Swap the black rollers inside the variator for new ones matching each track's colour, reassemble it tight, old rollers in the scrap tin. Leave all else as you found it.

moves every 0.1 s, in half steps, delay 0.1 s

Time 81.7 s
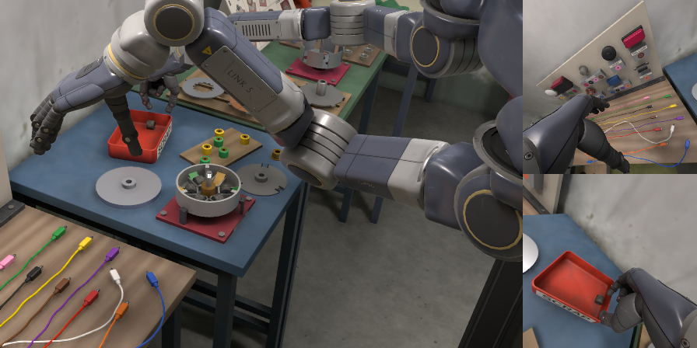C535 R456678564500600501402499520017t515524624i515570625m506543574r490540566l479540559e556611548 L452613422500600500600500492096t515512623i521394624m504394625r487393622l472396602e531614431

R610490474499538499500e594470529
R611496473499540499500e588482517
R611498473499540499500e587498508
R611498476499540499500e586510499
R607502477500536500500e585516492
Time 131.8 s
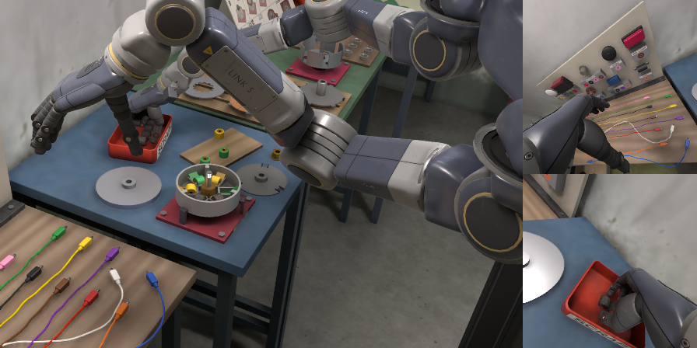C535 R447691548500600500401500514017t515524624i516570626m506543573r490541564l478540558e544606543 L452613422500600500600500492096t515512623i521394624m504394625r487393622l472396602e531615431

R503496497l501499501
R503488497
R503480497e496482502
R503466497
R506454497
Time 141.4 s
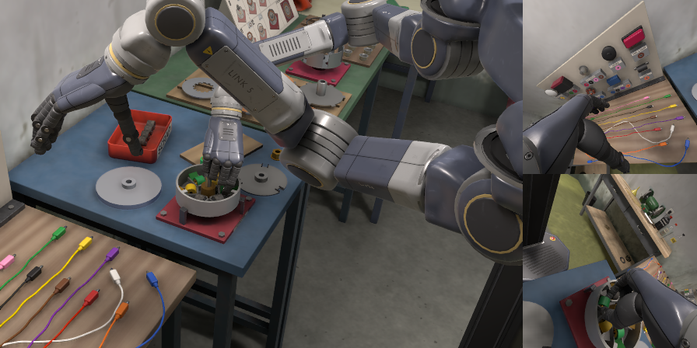C535 R497681494489599499512500401006t515531624i516560625m507545563r490543556l478542551e563610550 L452613422500600500600500492096t515512623i521394624m504394625r487393622l472396602e530615431

R501496499t500497500i500504500
R503488497t500496500i500504500
R503480497
R501470499t500499500i499503500m500499504r500498503l500499503
R503462497500504500500m500500506r500497504
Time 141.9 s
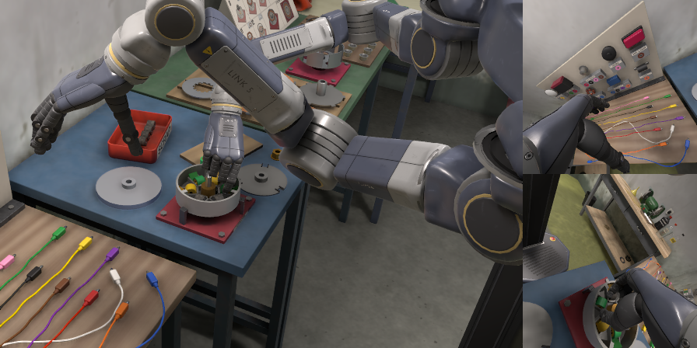C535 R496678494489599499512500401013t515527624i516565625m507545563r490543556l478542551e563609551 L452613422500600500600500492096t515512623i521394624m504394625r487393622l472396602e530615431

R500468492500526500500m499500506r500497504l501497504e519482509
R495478485499550501500m499500504r500499505l501499504e530480512
R495488482500568500500t500499500m500501503r500500504l500500503e533478512
R495494479500576500500m500500502r500501503l500500503e523464511
R495498479501568501500m500500502r500500502e502446507
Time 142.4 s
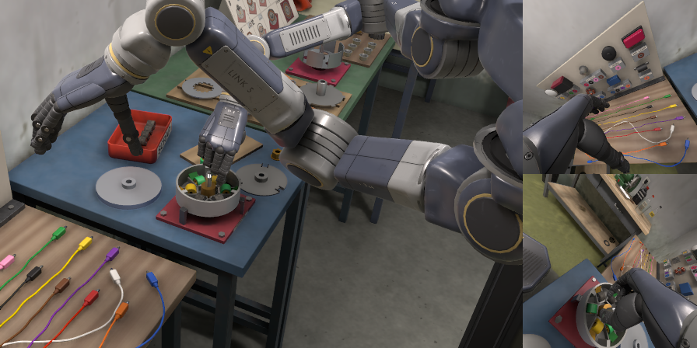C535 R495672492490599504472501404014t515527624i515567625m506544571r490540564l479540557e569604553 L452613422500600500600500492096t515512623i521394624m504394625r487393622l472396602e530615431

R495500485501556501500m500500502r500500502e484436502
R495500485499550501500m500500502l500500501e479450499
R497504483497548500500m500500502e489498497 Le500500500
R498510482500548500500e506558500
R497516489500538500500e506566497
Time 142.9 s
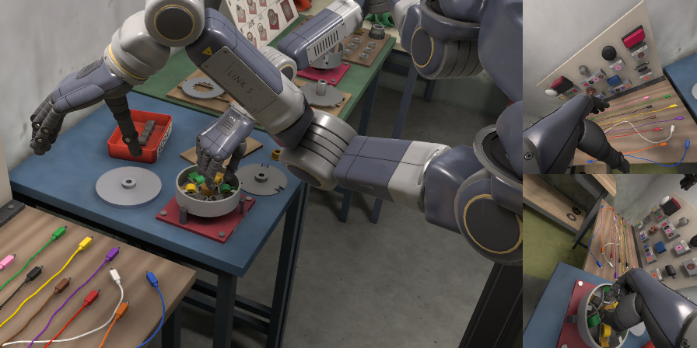C535 R494673488493599508429501430014t515526624i515567625m506544574r490540566l478539559e567593554 L452613422500600500600500492096t515512623i521394624m504394625r487393622l472396602e530615431

R497524497500520503500
R500528500
R501522499
R501514499
R503508497i500499500
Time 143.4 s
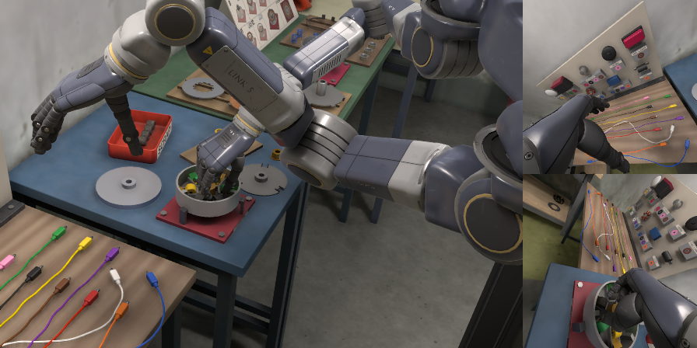C535 R493679487493599509420500440014t515526624i515567625m506544574r490540566l478539559e568605553 L452613422500600500600500492096t515512623i521394624m504394625r487393622l472396602e530615431

R503506497t500502500i500497499
R501506499t501507499i501492498m500500499r500500499l501500499
R501506499t500504500i500495500m500500501r499500500l501500500
Rt500503501i500498501
Rt499498501i499503501m500500501r500500501l500500501
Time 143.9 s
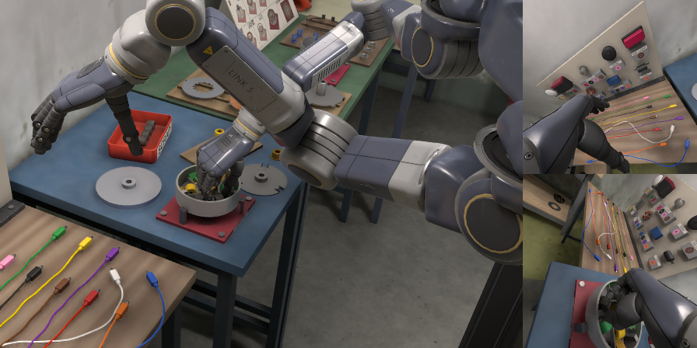C535 R493681487492599509420500440007t515530624i516562625m506544574r490540565l479539559e568607553 L452613422500600500600500492096t515512623i521394624m504394625r487393622l472396602e530615431

Rt500504499i500497499m500500499r500500499l500500499
Ri501496498m500500497r500500498l500500498
Rt501507498i501493498r500500497
R501496499t501507499m500500497r500500497l500500498
R501492499t501508498i501493498m500500497r500500497l501500498
R501488499t501509498i501492498m500500497r500500497l501501498
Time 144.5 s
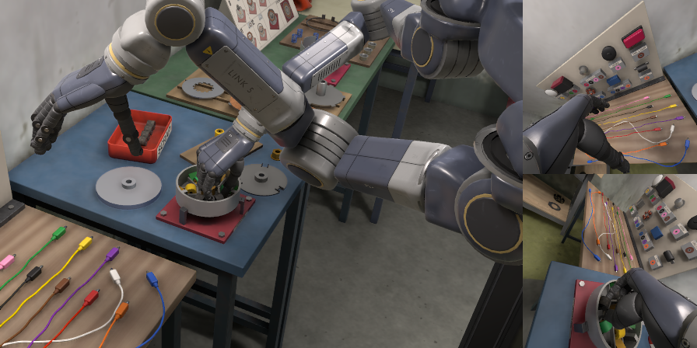C535 R493681487493599510420500440005t515532624i516561624m507544572r490540563l479539557e568607553 L452613422500600500600500492096t515512623i521394624m504394625r487393622l472396602e530615431

R503484497t500505499i500495499m500500497r500500497l501501498
R503486497m500500497l500500498
Ri501495499m500500497r500501498l500500498
Rt501507498i501494498m500500497l500501498
hold
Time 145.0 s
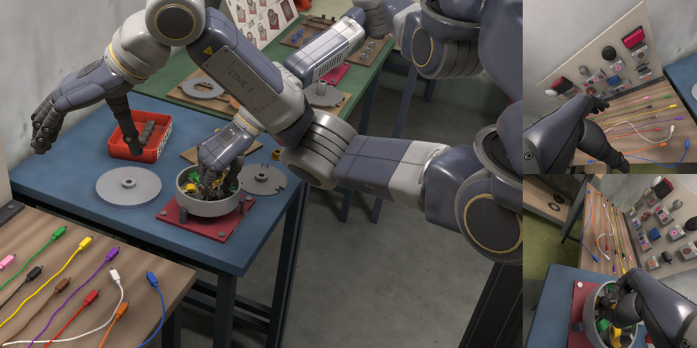C535 R493679487493599510420500440005t515532624i516561625m507544567r490540559l479540554e568605553 L452613422500600500600500492096t515512623i521394624m504394625r487393622l472396602e530615431

Rr500501499
R503492497
R503484497
R501474499
R501464499
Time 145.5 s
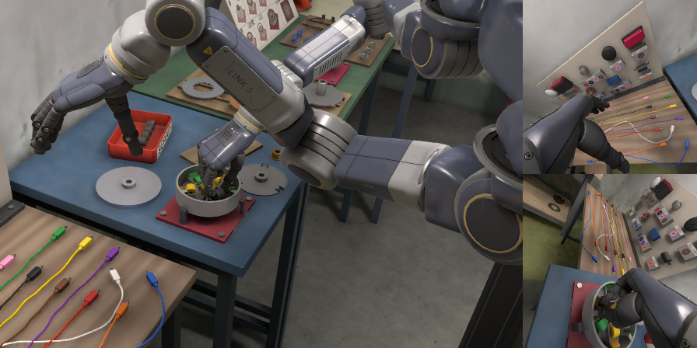C535 R493677487493599510420500440005t515533624i516561625m507544565r490542558l479541552e569604553 L452613422500600500600500492096t515512623i521394624m504394625r487393622l472396602e530615431

R494446506499502499500e494454503
R484428520499508499500e496434504
R463436542499516499500
R442462567497528497500
R429488584494534497500
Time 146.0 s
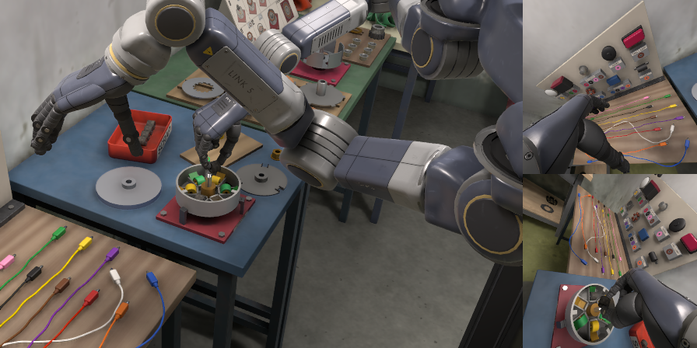C535 R489663492494599509416500445005t515533624i516561625m507544565r490542558l479541552e568592554 L452613422500600500600500492096t515512623i521394624m504394625r487393622l472396602e530615431

R427508588494538497500
R429520587496538499500i501493498r500501499e471516492
R429526584497538500500t501509498i501491498m500501499l500501499e467516491
R430530583497538500500t501510497i502490497m500501498e464526488
R430532583494538500500t501512497i502488497r499501499e457528484
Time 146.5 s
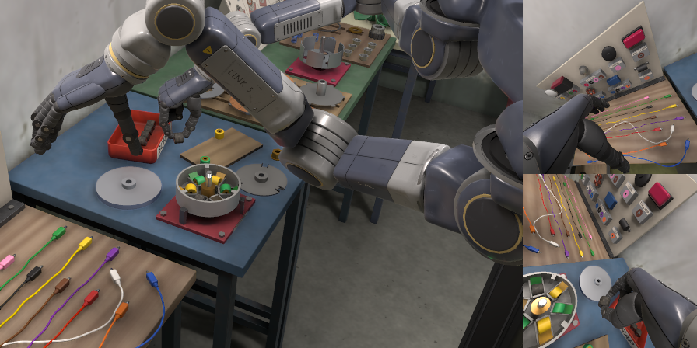C535 R469665516499600505403500477005t515533624i516561625m507544565r490542557l479541552e563594553 L452613422500600500600500492096t515512623i521394624m504394625r487393622l472396602e530615431

R432534584496538502500t501513496i502487496
R432538584497536500500t501514495i502486495
R441546571497528500500t501513496i501488496r500500499l500500499
R456558552499518501500t501511497i501490497
R474560530t501510497
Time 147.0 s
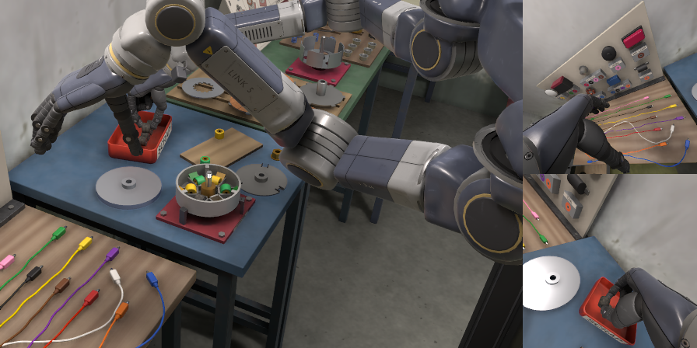C535 R450675538501600500401501510005t515533624i516560625m507545563r490543556l478542551e551603547 L452613422500600500600500492096t515512623i521394624m504394625r487393622l472396602e530615431

R492552512i501491497
R501540499t501509497i501492497e490518488
R503528497t501506498i501494498e490512490
R503518497t501503499i501496499m500500501r500500501l501499501
R503512497t501504499i501495499m500500502r500499502
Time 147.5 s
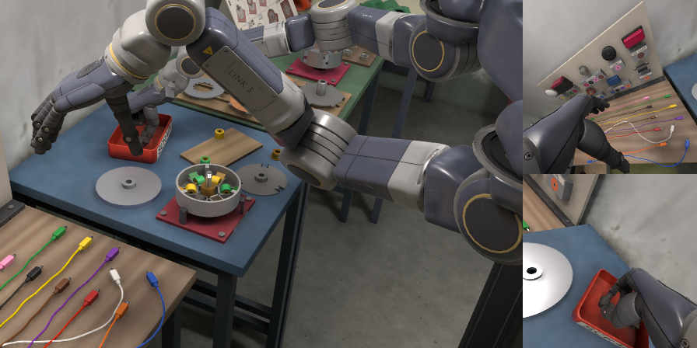C535 R446688543500600500401500513005t515533624i515561625m507545563r490543556l478542551e547611543 L452613422500600500600500492096t515512623i521394624m504394625r487393622l472396602e530615431

R501506496t500502500i500498500m500500501r500500501l500500501
R501502496t500501500i499500500m500500499r500500499l500501499
Rt500499500i500502500
Rt500498500i500503500l500500499
Rt500497500i500504500
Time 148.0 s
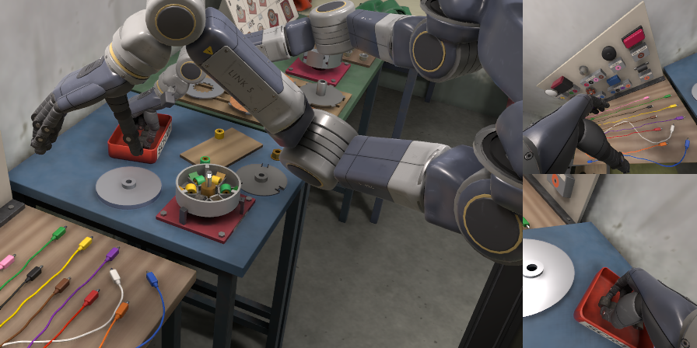C535 R447691542500600500401500513007t515531624i515562626m507545563r490542556l478542551e546613542 L452613422500600500600500492096t515512623i521394624m504394625r487393622l472396602e530615431

R501498499t500494500i500506500m500499503r500499502l500499502
Rm500498504r500499503l500499503
Rt500496500i500504500m500498507r500499507l501498506
Rm499499507r500499506l501499503
R503492497m499501506
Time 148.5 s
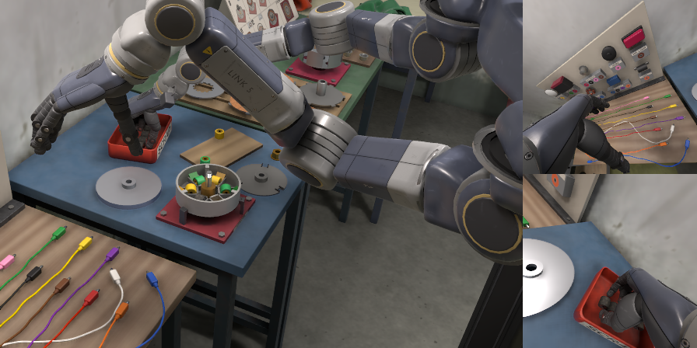C535 R446691542500600500401500513016t515525624i515569625m507543567r490541559l478540554e546613542 L452613422500600500600500492096t515512623i521394624m504394625r487393622l472396602e530615431

R503482497r500499503l500500502
R503470500m500501502r500500502
R503458497r500500502
R521450506500490500500m500500501l500500502
R552442521500474500500r500500501
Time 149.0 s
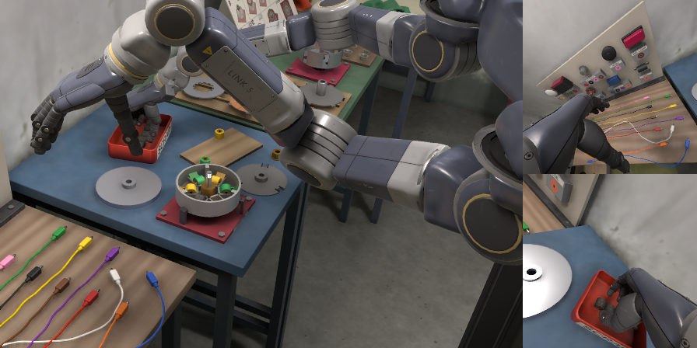C535 R447685543500600500401500513018t515524624i516570626m506544573r490540565l478540557e547610544 L452613422500600500600500492096t515512623i521394624m504394625r487393622l472396602e530615431

R574456532500458500500l501500501e572502532
R583476535500444500500e568520521
R587492536500436500500l501499501e557534510
R594496540500430500500e543532505
R600498543499424499500e528522499
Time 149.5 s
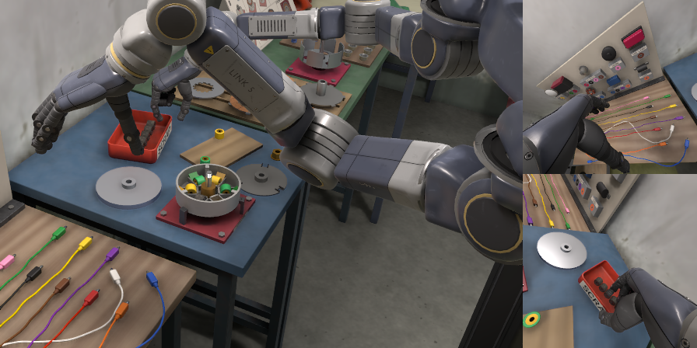C535 R465676551500600501404500472018t515524624i516570626m506544574r490540566l479539559e565612551 L452613422500600500600500492096t515512623i521394624m504394625r487393622l472396602e530615431

R604502544499424499500e511510500
R599510541499430501500e500504500
R577526532499452501500e497508497
R551538518499476499500
R527532509500490497500
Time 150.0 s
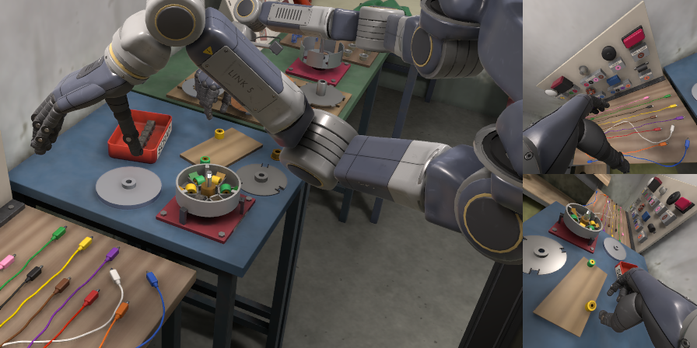C535 R490679563499600500438499422018t515524624i516570626m506544574r490540566l479539560e571615551 L452613422500600500600500492096t515512623i521394624m504394625r487393622l472396602e530615431

R510516501
hold
hold
R501500499
R501510499
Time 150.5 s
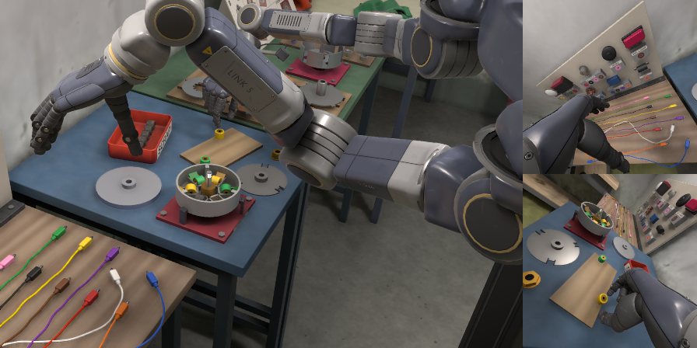C535 R493684564500600500441500419018t515524624i516570626m506544574r490540566l479539560e570617550 L452613422500600500600500492096t515512623i521394624m504394625r487393622l472396602e530615431

R501520499
R501522499
R501516496
R500512492i499500500
R497512489
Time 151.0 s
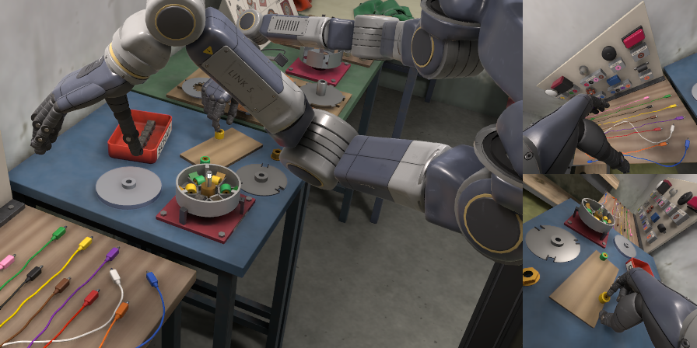C535 R493687564499600500441499419017t515524624i516569625m506544574r490540566l479539560e569619549 L452613422500600500600500492096t515512623i521394624m504394625r487393622l472396602e530615431

R493514487i499503501
R491516486
R494516486i500501501
R495510485i500499500
R492504482i500497500
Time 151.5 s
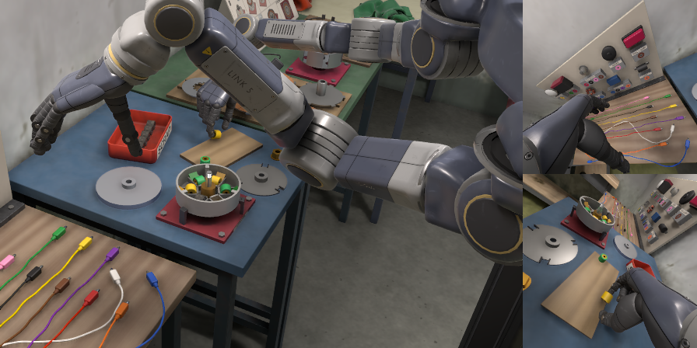C535 R490689561500600500441499419019t515524624i514573626m506544574r490540566l479539560e567620548 L451613422500600500600500492096t515512623i521394624m504394625r487393622l472396602e530615431

R490496479
hold
R498496493i500499499
hold
hold
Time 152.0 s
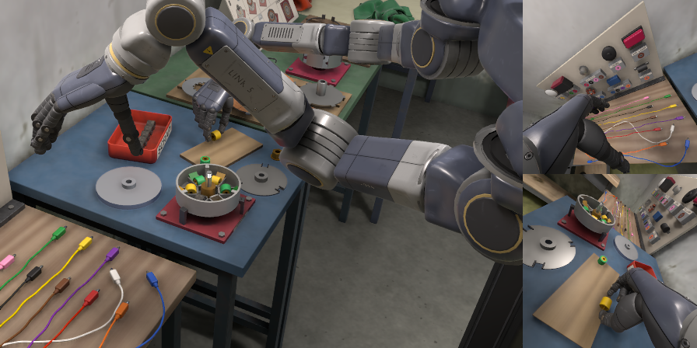C535 R488690558500600500441500419018t515524624i515570626m506544574r490540566l479539560e567621548 L452613422500600500600500492096t515512623i521394624m504394625r487393622l472396602e530615431

R500496500500512500500t500503500i500497500e506496503
R497496503500522500500t500504499i501496499r500500499l500500499
R500496503500516500500t500503500i500498500r500501500l500501500
Rt500504500i500497500r500501500
Rr500500501
